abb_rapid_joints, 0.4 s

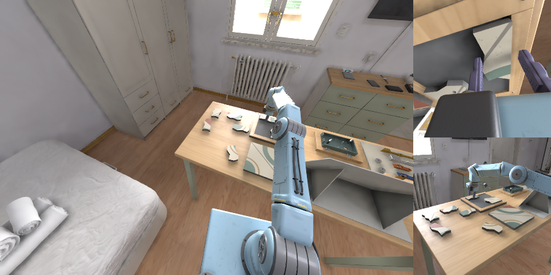R joints 8 75 18 28 -45 88 -100, 802 -52 39, 9 -3 -100, 96 -25 9, 54. Torso joints 535. Base. Camera 17 201 660, 65 14 -75, 21 -98 0
MoveAbsJ [7.5,74.9,18.0,27.7,-45.0,87.7,-99.8], vmax, fine, tool0;
g_MoveTo 53.7;
Set_torso [535.3];
Set_base [0.0,0.0,0.0];

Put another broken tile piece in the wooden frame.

MoveAbsJ [7.4,73.7,17.9,28.2,-45.0,88.6,-100.0], vmax, fine, tool0;
g_MoveTo 67.7;
Set_base [0.1,0.2,0.0];
